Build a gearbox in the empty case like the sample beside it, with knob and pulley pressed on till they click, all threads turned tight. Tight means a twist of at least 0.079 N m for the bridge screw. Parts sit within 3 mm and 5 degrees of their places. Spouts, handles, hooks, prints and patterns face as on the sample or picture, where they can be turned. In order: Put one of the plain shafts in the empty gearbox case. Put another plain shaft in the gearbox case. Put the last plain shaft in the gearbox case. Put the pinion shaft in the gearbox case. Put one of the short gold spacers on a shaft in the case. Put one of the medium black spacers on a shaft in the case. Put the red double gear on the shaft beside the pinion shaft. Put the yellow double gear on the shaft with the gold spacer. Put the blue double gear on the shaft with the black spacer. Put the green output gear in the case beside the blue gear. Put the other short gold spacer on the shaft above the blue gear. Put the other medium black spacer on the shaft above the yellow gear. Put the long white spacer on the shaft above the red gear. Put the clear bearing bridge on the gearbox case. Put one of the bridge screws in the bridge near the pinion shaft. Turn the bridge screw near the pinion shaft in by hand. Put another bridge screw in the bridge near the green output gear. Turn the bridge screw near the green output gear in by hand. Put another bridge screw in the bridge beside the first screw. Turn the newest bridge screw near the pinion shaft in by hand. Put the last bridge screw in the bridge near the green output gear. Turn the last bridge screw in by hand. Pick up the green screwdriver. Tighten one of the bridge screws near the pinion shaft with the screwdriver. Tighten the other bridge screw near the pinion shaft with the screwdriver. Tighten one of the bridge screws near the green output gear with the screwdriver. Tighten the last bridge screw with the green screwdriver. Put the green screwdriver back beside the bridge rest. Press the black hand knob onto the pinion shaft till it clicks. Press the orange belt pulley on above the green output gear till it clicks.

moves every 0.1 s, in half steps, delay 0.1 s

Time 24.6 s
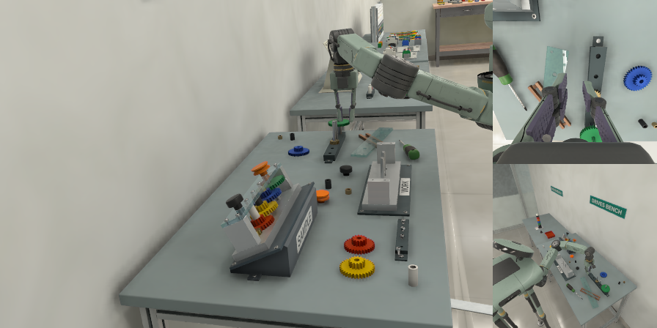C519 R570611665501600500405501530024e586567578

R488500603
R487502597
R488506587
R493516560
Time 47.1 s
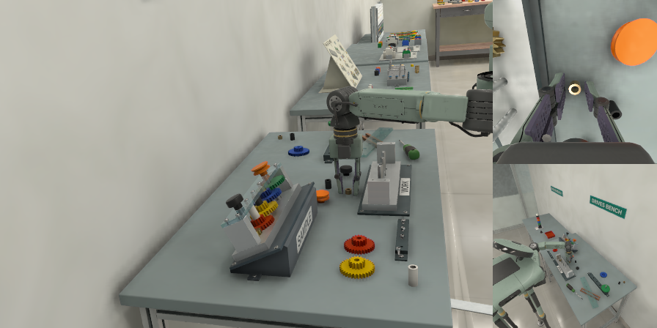C519 R555641581500600500405500530030e623580521

hold
hold
hold
hold
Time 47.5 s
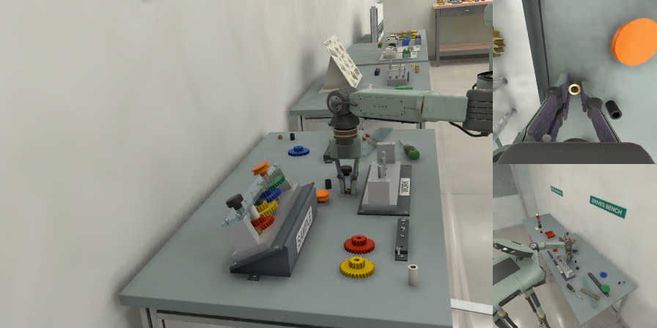C519 R555641581500600500405500531015e623580521

hold
hold
hold
R502480500
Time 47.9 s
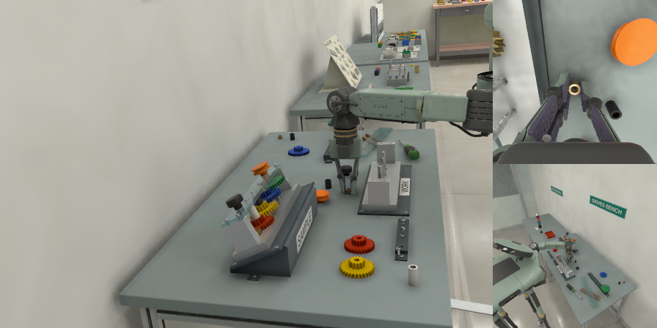C519 R555641581500600500405500531015e623580521

R502458500
R506436499
R510420500
R516414501
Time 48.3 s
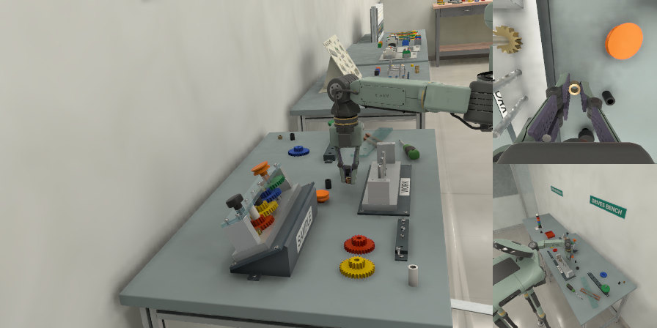C519 R556631581500600500405500531015e624577522

R522416500
R544426501e536460500
R568444503e550466492
R585470501
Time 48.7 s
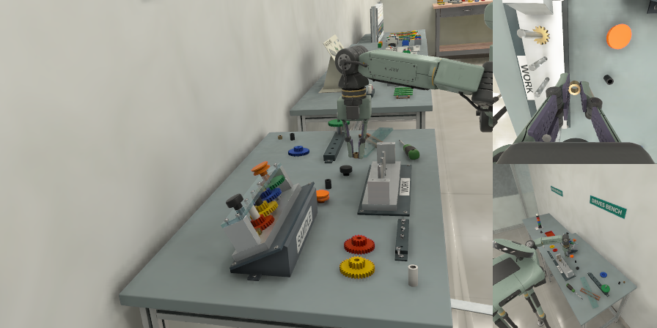C519 R564614582499600500405499530015e629568522

R589494500
R563516500
R528528500
R508524501
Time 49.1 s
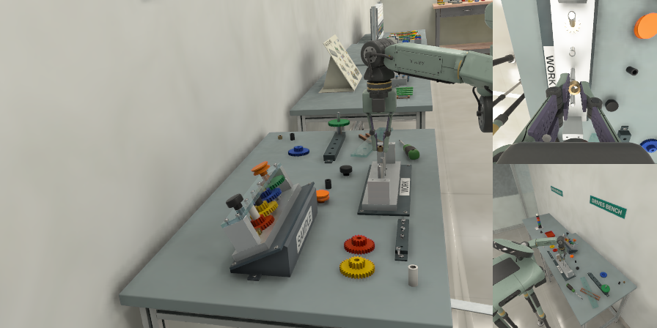C519 R579613582499600500405499531015e641567518

hold
hold
hold
R500506500
R500514500
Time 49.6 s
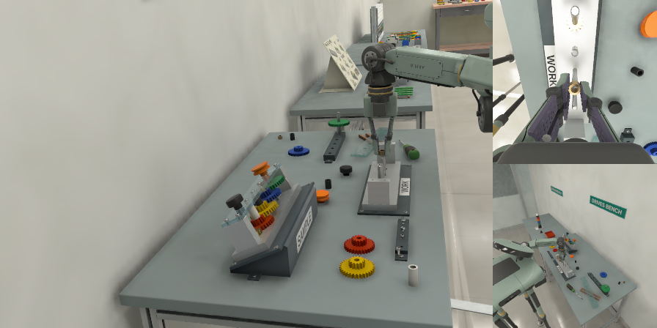C519 R579615582500600500405500531015e641568517

R500516500
R500516500
R500524500
R500536500
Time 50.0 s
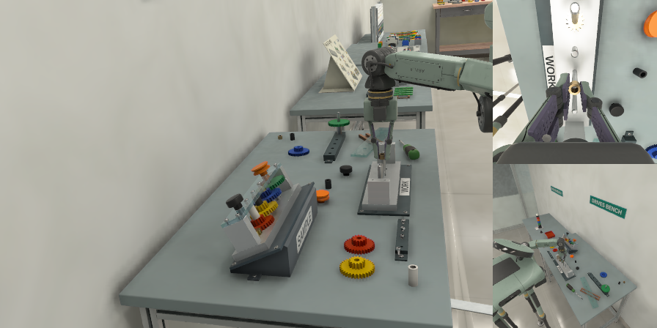C519 R579619582500600500405500531015e641569517

R500542500
R500542500
R502542500
R500542500
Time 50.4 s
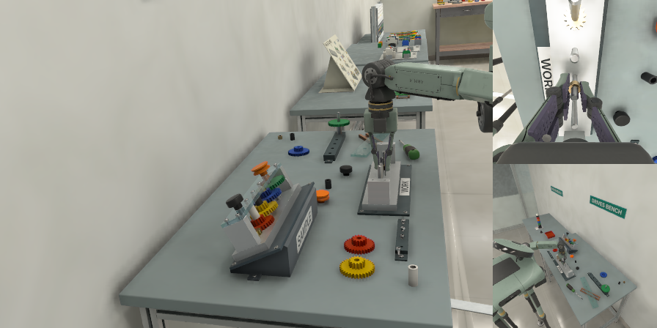C519 R580627582500600500405500530015e640573516

R500534500
R500528500
R500514500
hold
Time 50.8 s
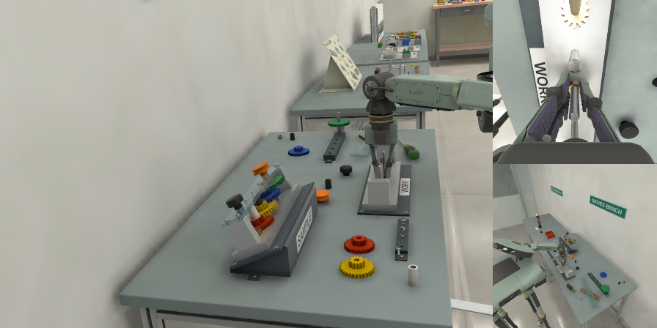C519 R579635582500600500405500531015e640576515

hold
R500500500500500500513
hold
hold
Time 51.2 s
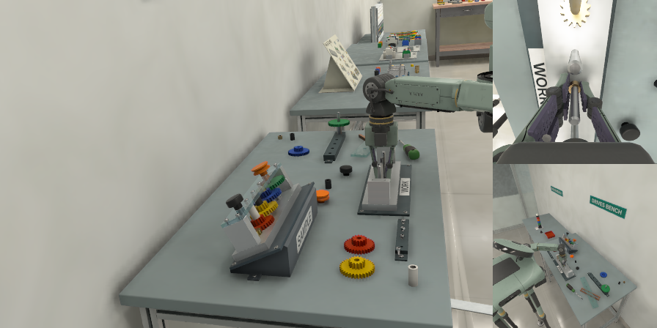C519 R580635582500600500405500531017e640577514

hold
hold
hold
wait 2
R500482500
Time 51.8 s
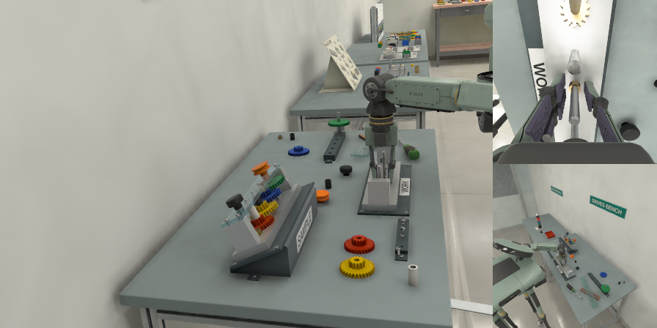C519 R580635582500600500405500531028e640577515

R500460500
R500440498
R498426500
R491420503e497460518
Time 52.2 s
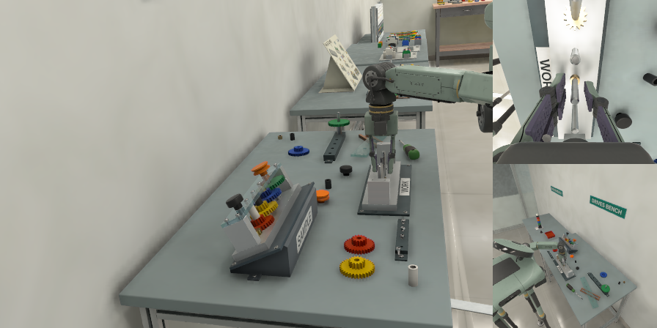C519 R580626582500600500405500530028e641574515

R478430509e484462522
R448458520
R418486529
R401504535
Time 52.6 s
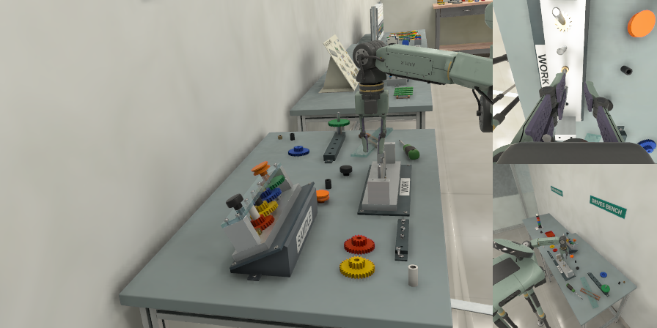C519 R572613585500600500405500531028e636566520

R401514535
R412532532
R425550528
R440564521
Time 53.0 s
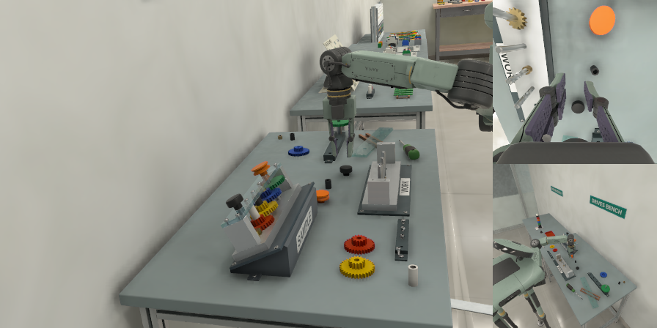C519 R552618592501600500405501531028e619567529

R457566515
R472558510
R485542506
R493524503
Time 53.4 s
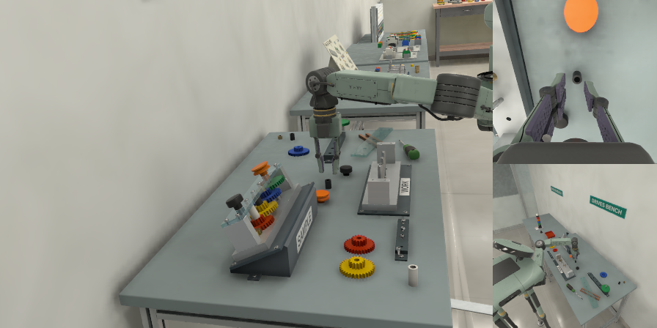C519 R544630595501600500405501531028e610573533

R498508500
hold
hold
R500516500
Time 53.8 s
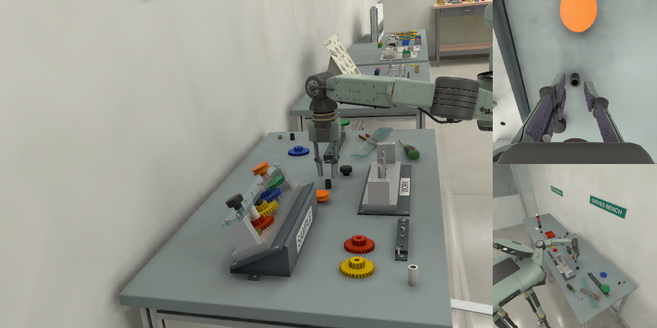C519 R543632595500600500405500531028e609575533

R500530500
R500536500
R500532498
R500520500
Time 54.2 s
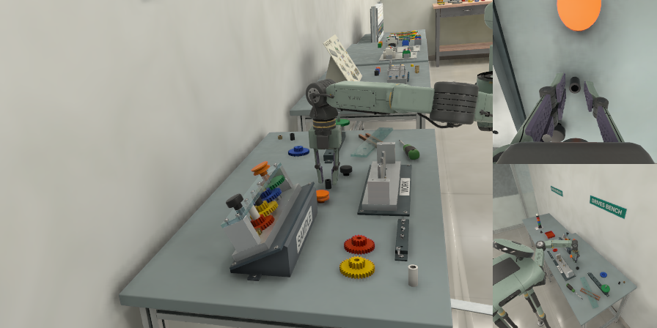C519 R543638595500600500405500531028e609577532

R500506500
hold
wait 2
R500500500500500500481
hold
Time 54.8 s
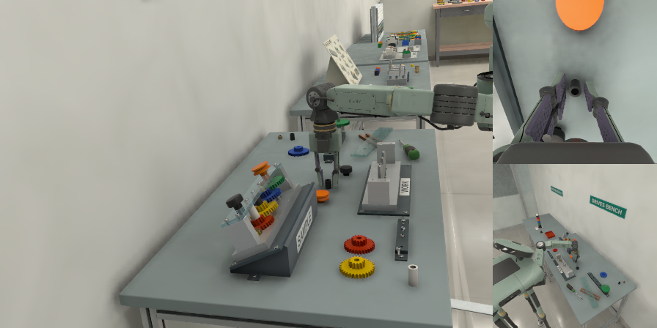C519 R543640595500600500405500531028e608578532

hold
hold
hold
hold
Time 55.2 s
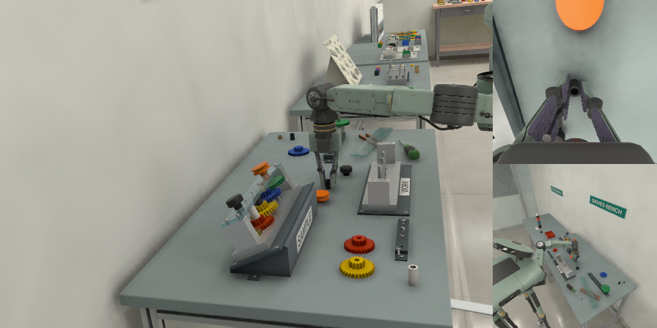C519 R543640595500600500405500531016e608578532

hold
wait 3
R500480500
R504456501
R510434500
